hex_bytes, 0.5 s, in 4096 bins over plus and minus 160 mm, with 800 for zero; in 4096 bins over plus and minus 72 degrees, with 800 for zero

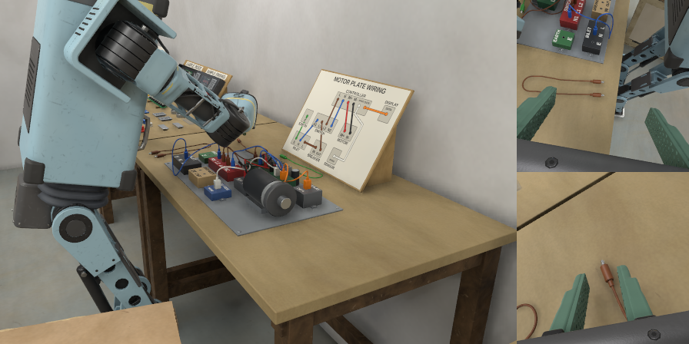R -72 470 1659, -5 64 77, 100 2 5, 33. L -397 268 1643, 32 71 -62, -88 -1 -47, 99. Base. Camera 518, 0 35 94, 100 0 0

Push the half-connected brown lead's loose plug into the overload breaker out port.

7AC80587780480E806B4580080080080080080018E800800800
